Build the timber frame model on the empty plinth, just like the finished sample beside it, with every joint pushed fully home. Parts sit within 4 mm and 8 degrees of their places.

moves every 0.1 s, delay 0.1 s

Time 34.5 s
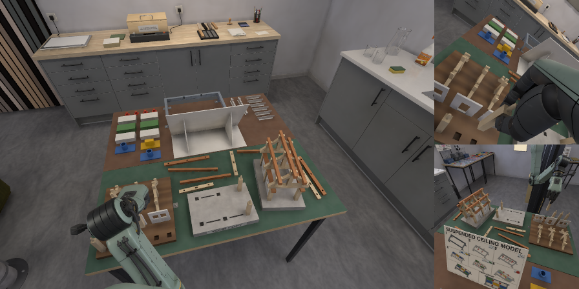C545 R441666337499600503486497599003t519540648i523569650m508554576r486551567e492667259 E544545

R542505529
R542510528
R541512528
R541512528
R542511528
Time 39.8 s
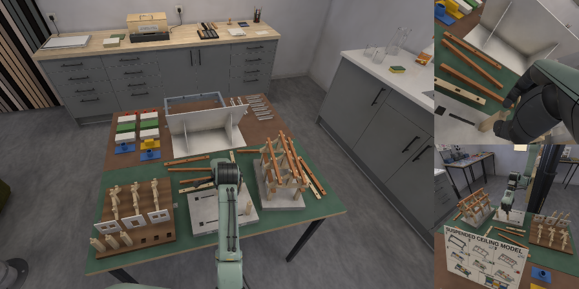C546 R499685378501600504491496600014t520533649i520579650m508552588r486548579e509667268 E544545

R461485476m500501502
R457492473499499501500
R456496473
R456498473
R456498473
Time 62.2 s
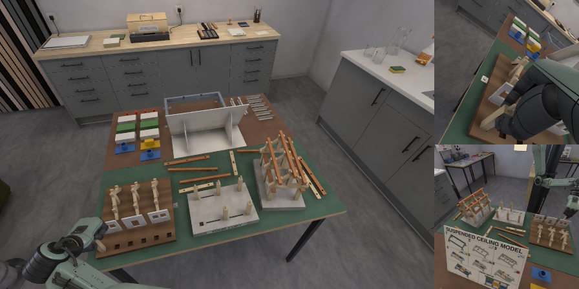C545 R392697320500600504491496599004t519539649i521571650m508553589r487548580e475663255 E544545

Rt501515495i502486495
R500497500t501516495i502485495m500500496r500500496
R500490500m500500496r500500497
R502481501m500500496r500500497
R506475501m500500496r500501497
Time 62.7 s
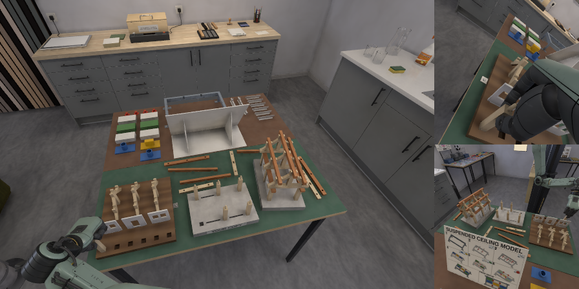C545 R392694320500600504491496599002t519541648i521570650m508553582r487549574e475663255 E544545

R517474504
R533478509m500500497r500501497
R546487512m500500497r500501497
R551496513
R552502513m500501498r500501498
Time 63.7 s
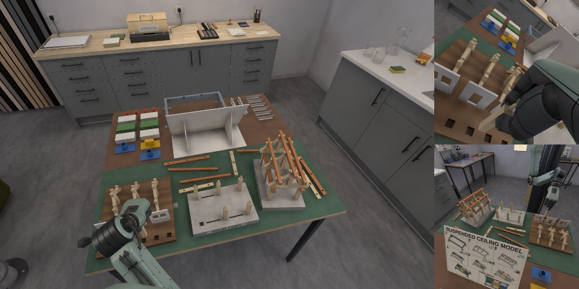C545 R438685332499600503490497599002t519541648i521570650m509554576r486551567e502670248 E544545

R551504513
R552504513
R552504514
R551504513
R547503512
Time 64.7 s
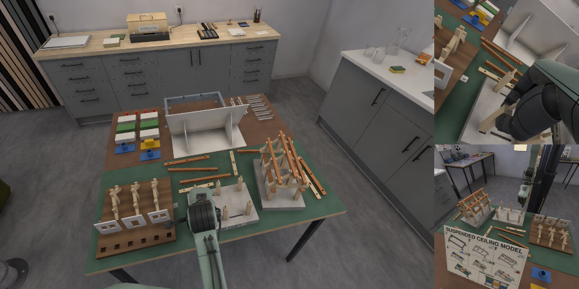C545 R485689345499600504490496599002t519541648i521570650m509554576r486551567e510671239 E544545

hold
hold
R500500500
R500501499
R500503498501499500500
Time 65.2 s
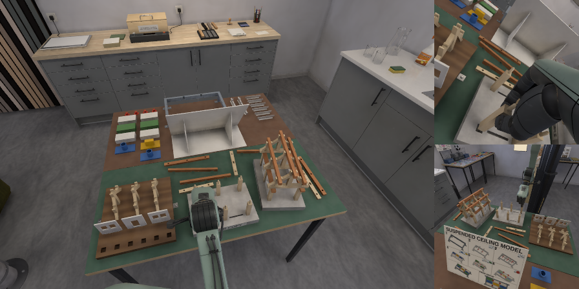C545 R485689345500600504491496599002t520541649i521570650m509554576r486552567e510671238 E544545

R499504498501498501500
R500504499
R501504501
R501504502
R501504501
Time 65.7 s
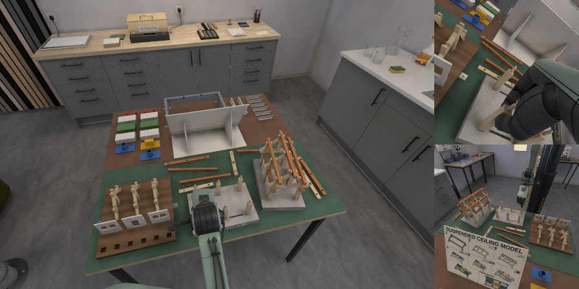C545 R485691345499600504489495599002t520541649i521570650m509554576r486552567e511671237 E544545

R500505500
R500507499501500500500
R500509499
R500508500
R500506500
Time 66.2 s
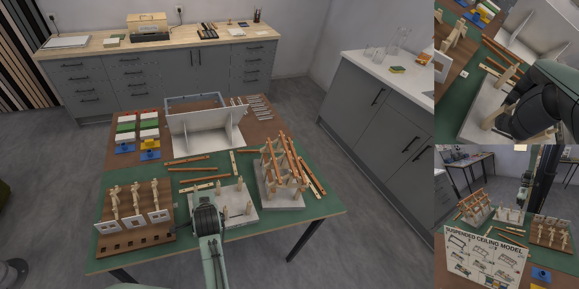C545 R485695345499600505489495599002t520541649i521570650m509554576r486552567e511671235 E544545

R500503500
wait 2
Rt500508498i501492498
Rt500499500i500499500
Ri500501500
R500502500
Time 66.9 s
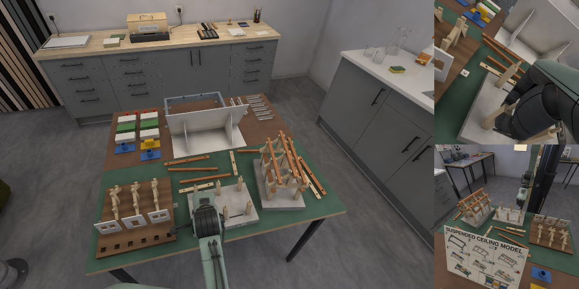C545 R485696345499600505489494599004t520539649i521571651m509554576r486552567e511671234 E544545

Rt501500500i500501500
Rt500499500
Rt500495500i499505500m500500501r500500501
Rt500492499i499508499m500500502r500498505
Rt499495500i499506500m500499508r500499506
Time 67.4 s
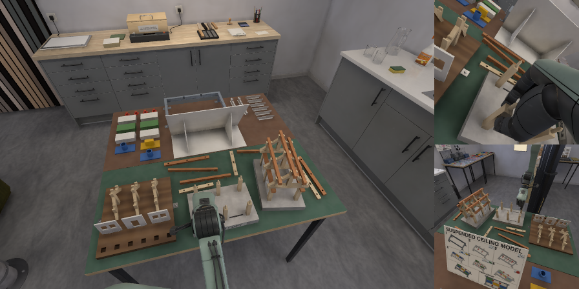C545 R485696345499600505489495599012t520534649i521577650m509554577r487551569e511671234 E544545

Rt500499500i500503500m500499505r500499506
Rt500501500m499499508r500499506
Rt500501500i500499500m499500506r500498505
R500495500m499500506r500499504
R500487500
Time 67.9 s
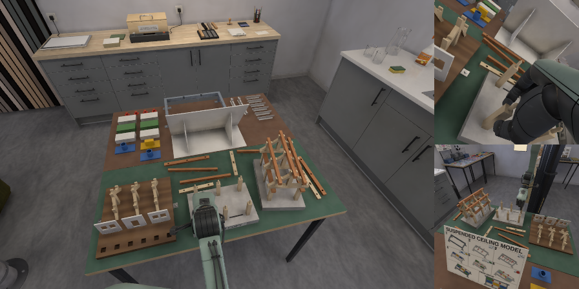C545 R485695345499600505489495599014t520533649i521580650m508552588r487549579e511671234 E544545

R500482500m500500502r500500501
R500484500
R500489500
hold
hold
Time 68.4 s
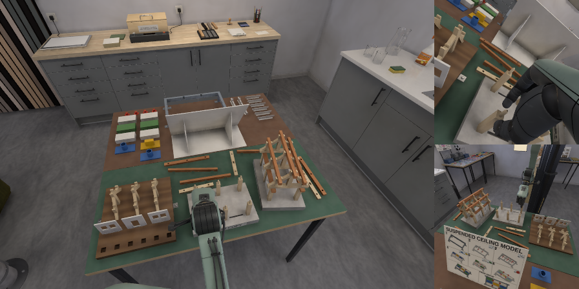C545 R485688345499600505489494599014t520533649i520579650m508552590r487549579e511671237 E544545

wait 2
Rt499495501i500507501m500500505
Rt499481502i501520502m499506526
Rt500467501i504532501m498534550
Rt501464499i507532499m496562550
Rt501473497i507524497m501557529
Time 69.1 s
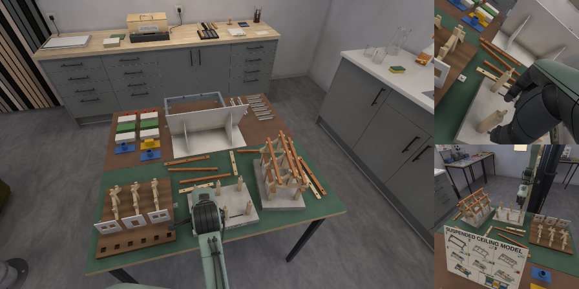C545 R485689345499600505489495599064t519507651i523607652m505572634r487549579e511671237 E544545

Rt500486497i506513497m503538507
Rm503517500
hold
hold
R495492501t500507501i500497500m500496500
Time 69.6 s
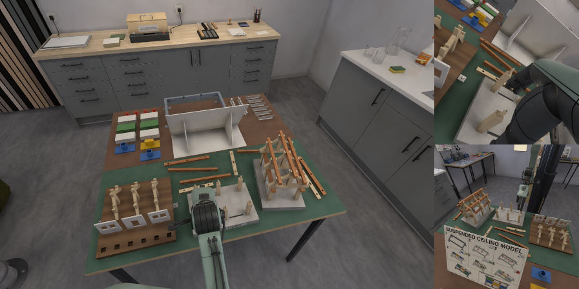C545 R485689345499600505489495599115t520487647i530623650m508625650r487549579e511671237 E544545

R488485501500499500500t500511501i500493500m500492500
R474485503500498500500t500512501i501492500m500490500
R461490504499497500500t500511500i501493499m500489500
R454495505499496500500t500511500i500493499m500489500
R453499505500495500500t500511500i500491500m500489500
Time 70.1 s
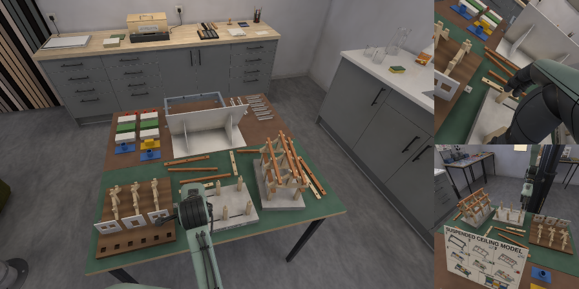C545 R472682346499600505485495599090t520503649i531612650m508612650r487549579e507671247 E544545

R453501505500495500500t500511500i500490500m500490500
R455502504500496500500t500511500i500490500m500490500
R460501504500497501500t500509500i500490500m500490500
R468501503501497501500t500509500i500490500m500489500
R478501502t500509500i500490500m500489500
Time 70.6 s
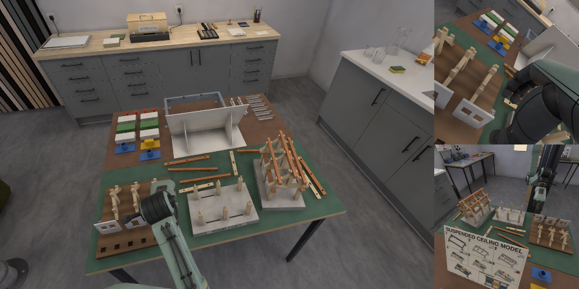C545 R448683349499600505478495597057t520520649i531596650m508595650r487549579e500669255 E544545

R487500501500499501500t500509500i500489500m500489500
R494500500t500509500i500489500m500490500
Rt500510500i500489500m500490500
Rt500509500i500494500m500494500
Rt500504500i500494500m500495500
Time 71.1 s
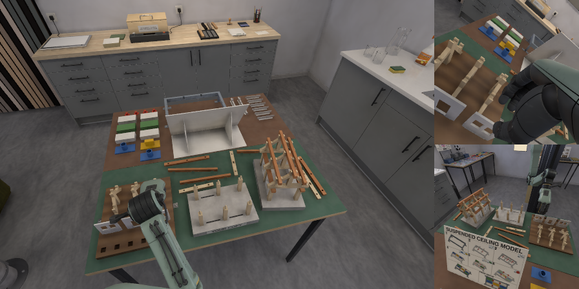C545 R442683349499600505477495597022t520536649i531577650m508577650r487549579e498669256 E544545

Rt500500499i500498499m500499499
Rt500504499i500495499m500496499r500500499
Rt500499500i500499500m501500500r500500501
Rt500504499i500497499m500498499r500500499
Rt500509498i499495499m500496499r500500497
Rt501512497i499495499m500494498
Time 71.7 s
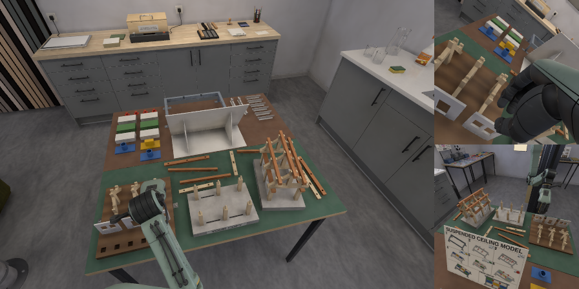C545 R442683349498600505477495597011t520542647i530571649m508572649r487549578e498669256 E544545

Rt501508498m500496499r500500496
Rt499492502i501505501m500504501r500500503
R500506500m500505502
R500513500
R501519499500499499500r500500501
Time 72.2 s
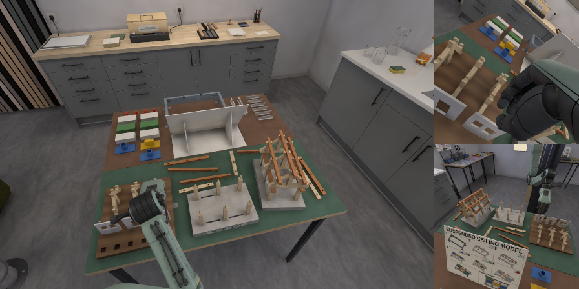C545 R442685349498600505477495597014t519540648i531573650m508573649r487549579e499669255 E544545

R501523499
R500521499
R500515499
R500510500
R500508500
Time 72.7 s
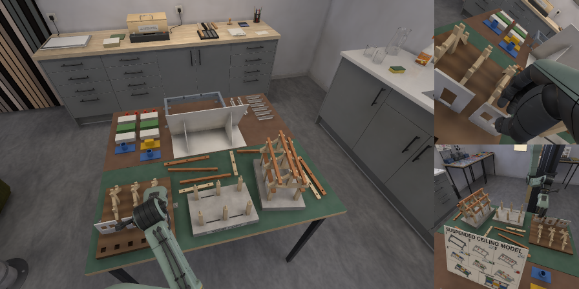C545 R442696349499600505476495597016t519538648i531574650m508573650r487549580e501670252 E544545

hold
R501502500
hold
hold
Rt500501500i500499500m500499500
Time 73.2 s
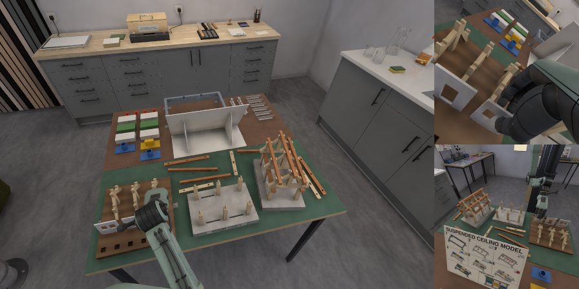C545 R443697349499600505476495597016t519538648i531573650m508573650r487549580e502670251 E544545

Rt500504500i500496500m500496500
Rt500505500i500495500m500495500
Rt500504500i500495500m500495500
Rt500504500i500495500m500495500
Rt500504500i500495500m500495500
Rt500504500i500495500m500495500
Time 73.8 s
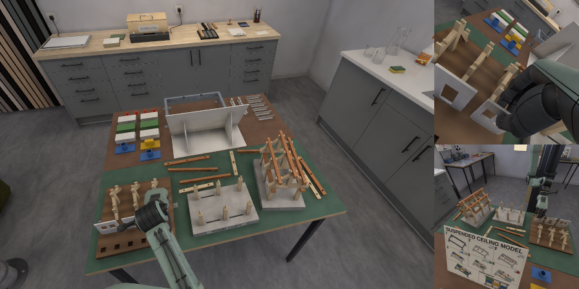C545 R443697349499600505476495597003t519544649i531566650m508566650r487549580e502670251 E544545

Rt500503499i499498499m500498499
Rt501510496i498497498m500497497r500500497
Rt502515494i498495497m499494496r500500496
R500499500
R500494499i499493498r500500497
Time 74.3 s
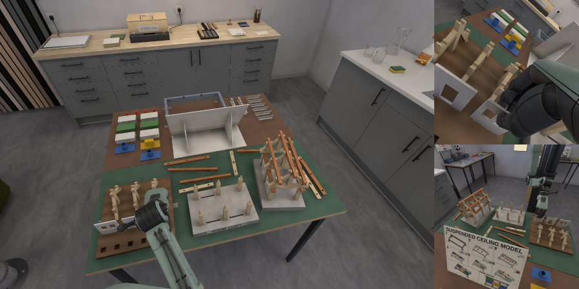C545 R443697349499600505476495597000t519546648i530566650m508565649r487549576e502670251 E544545

R500488500r500500497
R505482502m500493497r500500497
R511479505r500501497
R524480512
R538482519r500501497
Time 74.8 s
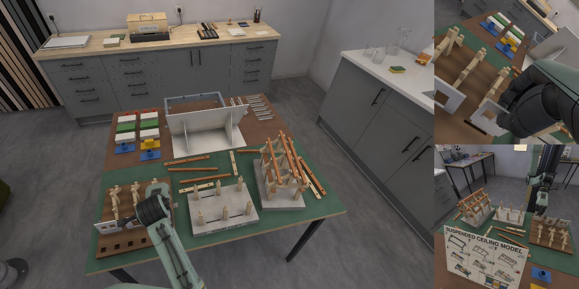C545 R451687353499600505476495597000t520546648i531565650m508565649r487550571e501669254 E544545

R545484522
R547488522r500501497
R547489522
R546490522
R546493522
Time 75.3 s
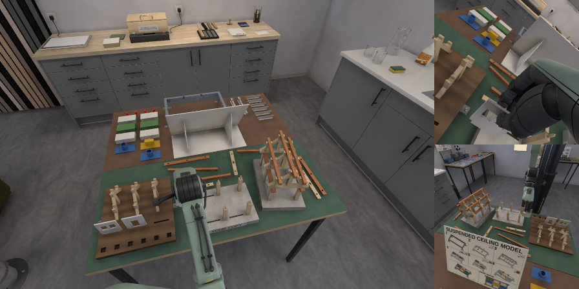C545 R474681364499600505476495597000t520546648i531565650m508565649r487551568e505668261 E544545

R546499521
R537509517
R525520512
R513521506501501500500
R505516502
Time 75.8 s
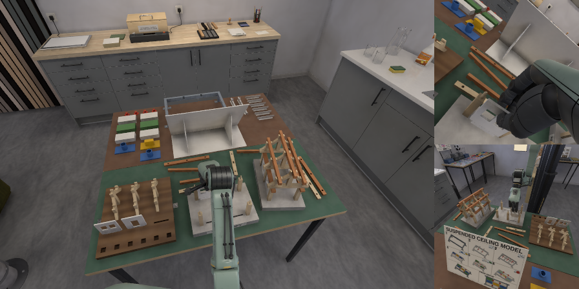C546 R491688372498600505476495597000t520546648i531565650m508565649r487551568e509668264 E544545

R501509500
hold
hold
R500501501501499500500
R499502502502499501500
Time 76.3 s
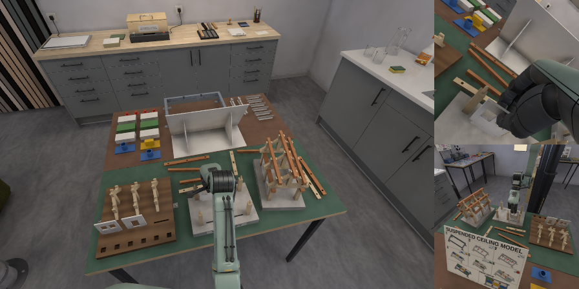C545 R491689373499600506476494597000t520546648i531565650m508565649r487551568e509668262 E544545

R499501504502499502500
R498501506502499501500
R498501507
R497502507501500500500
R498502505
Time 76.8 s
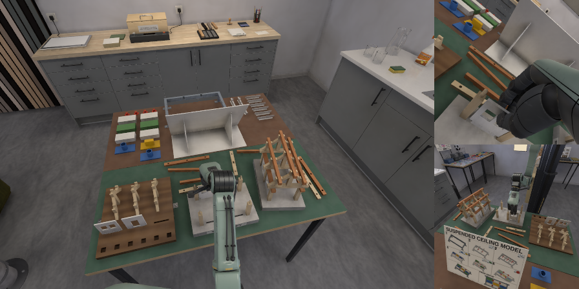C545 R490690376497600509475491596000t520546648i531565650m508565649r487551568e509668263 E544545

R500503503
R501504502
R501505501
R501506500
R500507500
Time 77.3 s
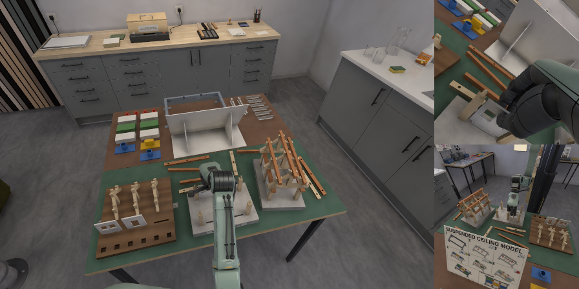C545 R490693377497600509475491596000t520546648i531565650m508565649r487551568e509668263 E544545

R500506500
R500505500
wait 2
Rt500510497i499495498m499495498r500501500
Rt500503499i500498499m500498499
Rt500499500i500501500m500501500r500499500
Rr500499500
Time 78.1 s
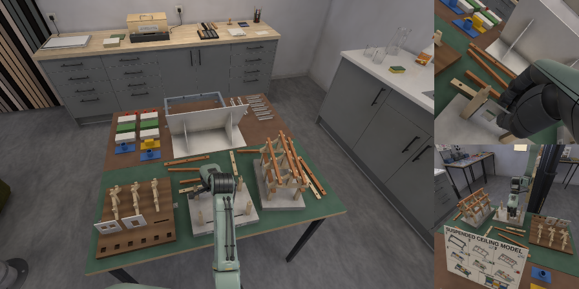C545 R490695377497600509475491596003t519544648i531566650m508566650r487551568e509668263 E544545

Ri500501500m500501500
Rt500499500i500501500m500501500
Rt500497500i500503500m500503500
Rt500494500i500507500m500507500r500499503
Rr500499506
Rt500498500r500500508
R500498500r500499507
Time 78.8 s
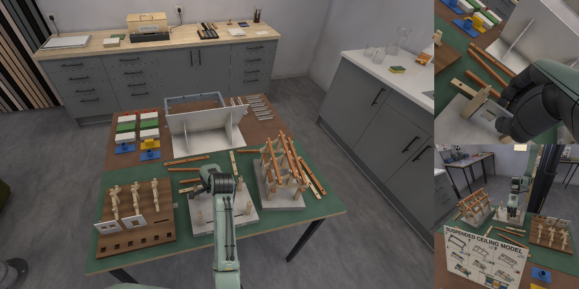C545 R490695377497600509475491596016t519538648i531574650m508573650r487549574e509668263 E544545

R500491500r500499505
R499481499r500499503
R493470497t500500501
R485464494r500500501
R472470489
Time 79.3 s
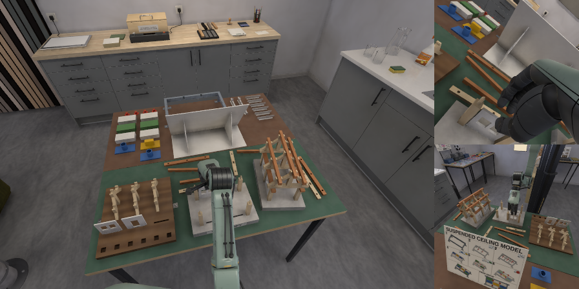C545 R487683376497600509475490596016t519538649i531574650m508574650r487548579e508667266 E544545

R460479484
R454490481
R452497480
R452500480
R452501480
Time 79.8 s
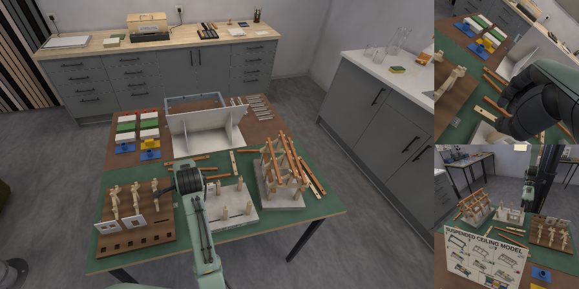C545 R462677365497600509475490596016t519539649i531574650m508574650r487548579e501668263 E544545

R452502480
R452501480
R452501481499500500500
R452501481
R452500481
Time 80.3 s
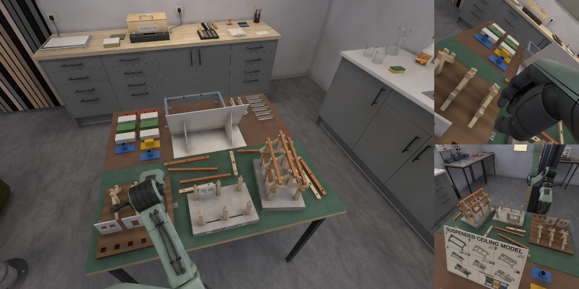C545 R435678354498600509476491597016t519539649i531574650m508574650r487548579e493667262 E544545

R453501480
R452501480
R452501480
R452501480
R454504481
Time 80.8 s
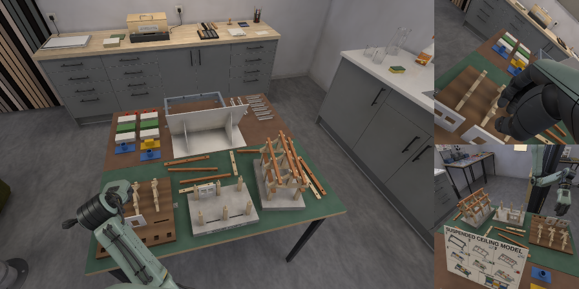C545 R409679343498600509476491597016t519539649i531574650m508574650r487548579e481664262 E544545

R460510483
R468517486
R482524493
R495529498
R501528500
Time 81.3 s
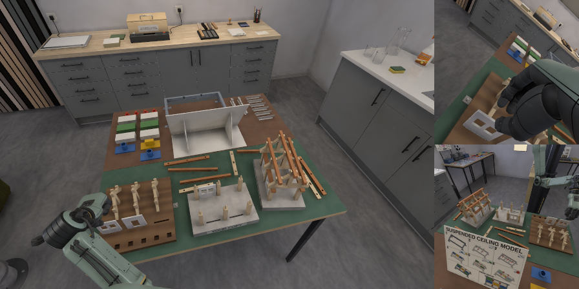C545 R394689337498600508475491597016t519539649i531574650m508574650r487548579e476663261 E544545

R502523500
R501515500500500500500
R501509500
R501505500
hold
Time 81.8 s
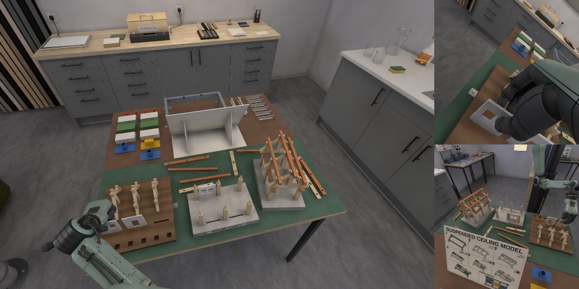C545 R395697337498600508475492597016t519539649i531574650m508574650r487548579e478664259 E544545

hold
R500500500
Rt500503500i500498500m500498500
Rt500506500i500495500m500495500
Rt500506500i500495500m500495500
Rt500506500i500494500m500495500
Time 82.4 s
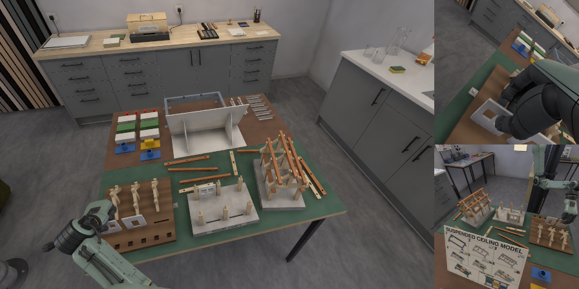C545 R395697337498600508475492597007t519544649i531570650m508569650r487548579e478664259 E544545

Rt500506500i500494500m500495500
Rt500504500i500494500m500495500
Rt500505498i499498499m500499499
Rt501511496i498496498m499497498r500500498
Rt502517494i498494497m499494497r500500496
